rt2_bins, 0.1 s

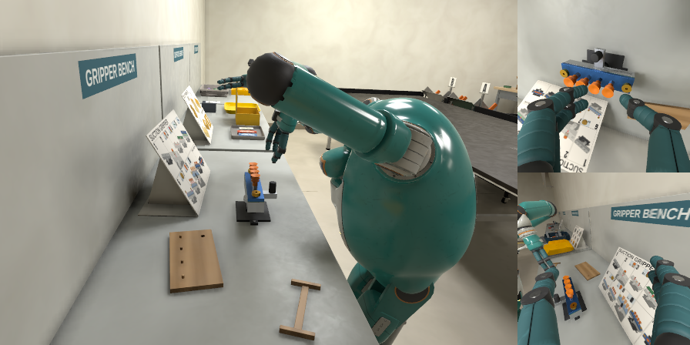R 523 -285 377, 24 96 -13, 97 -24 3, 126, tips 0 -75 146, 12 74 147, -12 74 147. L 340 10 233, 30 -18 -94, -29 92 -27, 45, tips 0 32 145, 12 -30 146, -12 -30 146. Base. Camera 222 1000 536, 15 -93 -35, -98 -18 5

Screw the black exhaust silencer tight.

0 128 128 128 128 128 128 0 128 128 128 128 128 128 128 128 128 128 132 133 126 124 128 165 128 128 128 128 128 128 128 128 128 128 128 128
